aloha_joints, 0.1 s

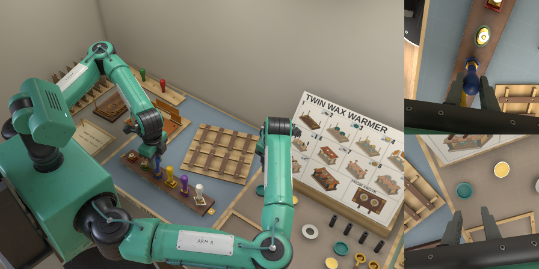R joints 92 57 -80 96 -88 101 -141, 603 -361 145, 0 0 -100, 0 -100 0, 32. L joints 99 16 -92 122 -82 86 32, 380 -23 99, 0 0 -100, 96 29 0, 25. Torso joints 550. Base. Camera -100 -763 1166, 47 49 -73, 71 -70 -1
[1.735, 0.275, -1.607, 2.123, -1.433, 1.496, 0.559, 0.23, 1.602, 0.990, -1.393, 1.672, -1.537, 1.771, -2.457, 0.29, 0.550, 0.000, 0.000, 0.000]

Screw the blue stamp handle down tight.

[1.709, 0.277, -1.586, 2.124, -1.454, 1.520, 0.092, 0.14, 1.602, 0.989, -1.393, 1.671, -1.537, 1.771, -2.458, 0.29, 0.550, 0.000, 0.000, 0.000]
